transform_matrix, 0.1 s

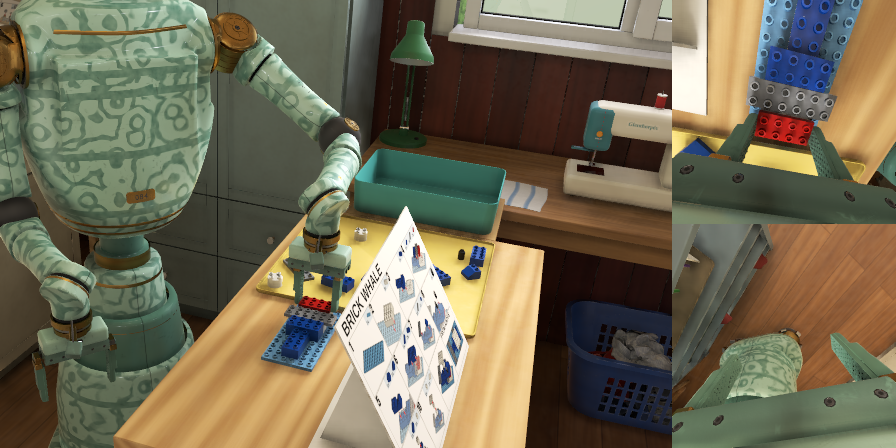R 358 -203 713, 0 0 -100, 0 -100 0, 110. L 486 224 843, 0 0 -100, -77 -64 0, 63. Base. Camera 1485 -445 1579, -74 52 -43, 55 84 7
right matrix: 1.000 0.000 -0.001 0.358 0.000 -1.000 0.000 -0.203 -0.001 0.000 -1.000 0.713; gripper: 0.110
left matrix: 0.636 -0.772 -0.003 0.486 -0.772 -0.636 -0.002 0.224 0.000 0.003 -1.000 0.843; gripper: 0.063
base: 0.000 0.000 0.000

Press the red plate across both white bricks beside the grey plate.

right matrix: 1.000 0.000 0.000 0.358 0.000 -1.000 0.000 -0.203 0.000 0.000 -1.000 0.713
left matrix: 0.636 -0.772 -0.002 0.487 -0.772 -0.636 -0.002 0.223 0.000 0.002 -1.000 0.843; gripper: 0.053
